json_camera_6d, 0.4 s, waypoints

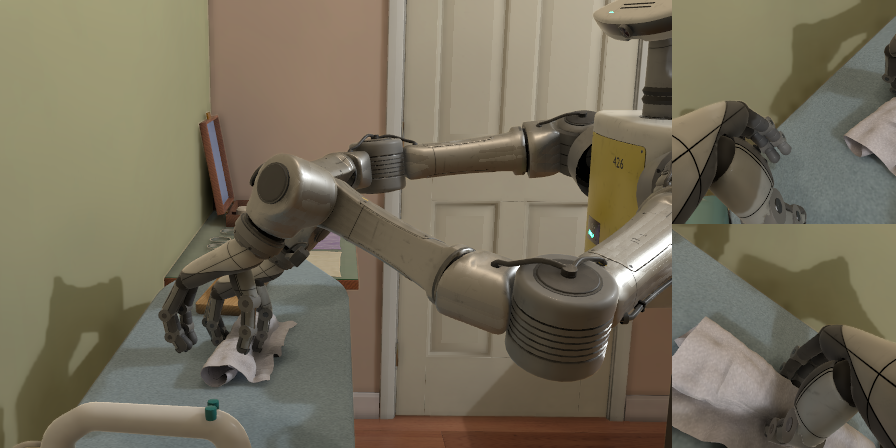R -152 187 1296, -1 98 21, -100 -2 6, 34, tips 14 24 134, 25 74 135, 6 73 135, -12 72 132. L -155 149 1069, -1 98 22, 98 6 -20, 58, tips 12 -14 134, 25 -88 135, 7 -88 135, -11 -88 131. Base. Camera 1367, 1 -98 -22
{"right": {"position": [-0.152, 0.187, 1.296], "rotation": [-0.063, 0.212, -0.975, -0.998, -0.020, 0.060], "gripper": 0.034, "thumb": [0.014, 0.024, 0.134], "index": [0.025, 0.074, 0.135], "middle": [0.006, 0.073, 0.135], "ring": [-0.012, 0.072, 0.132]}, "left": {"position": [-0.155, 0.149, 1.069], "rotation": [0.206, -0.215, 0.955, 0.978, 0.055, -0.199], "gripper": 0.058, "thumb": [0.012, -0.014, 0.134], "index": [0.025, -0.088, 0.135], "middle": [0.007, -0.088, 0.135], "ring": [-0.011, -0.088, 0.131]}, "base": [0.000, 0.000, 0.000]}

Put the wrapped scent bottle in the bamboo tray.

{"right": {"position": [-0.167, 0.121, 1.324], "rotation": [-0.063, 0.201, -0.978, -0.998, -0.023, 0.059], "gripper": 0.019, "thumb": [0.016, 0.044, 0.129], "index": [0.024, 0.063, 0.133], "middle": [0.006, 0.067, 0.133], "ring": [-0.011, 0.068, 0.130]}, "left": {"position": [-0.155, 0.149, 1.069], "rotation": [0.203, -0.216, 0.955, 0.979, 0.048, -0.197], "gripper": 0.058, "thumb": [0.013, -0.014, 0.134], "index": [0.025, -0.088, 0.135], "middle": [0.006, -0.088, 0.135], "ring": [-0.011, -0.088, 0.131]}, "base": [0.000, 0.000, 0.000]}
